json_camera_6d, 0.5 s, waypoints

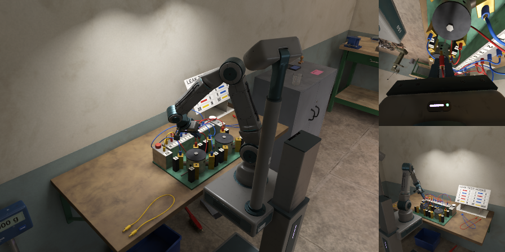R 42 49 1605, 50 47 73, -81 -2 58, 12. Base. Camera 1094, 1 -86 -52
{"arm": {"position": [0.042, 0.049, 1.605], "rotation": [-0.287, 0.883, -0.371, -0.814, -0.021, 0.580], "gripper": 0.012}, "base": [0.000, 0.000, 0.000]}

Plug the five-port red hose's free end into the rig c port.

{"arm": {"position": [0.027, 0.143, 1.549], "rotation": [-0.503, 0.860, -0.086, -0.712, -0.355, 0.606], "gripper": 0.000}, "base": [0.000, 0.000, 0.000]}
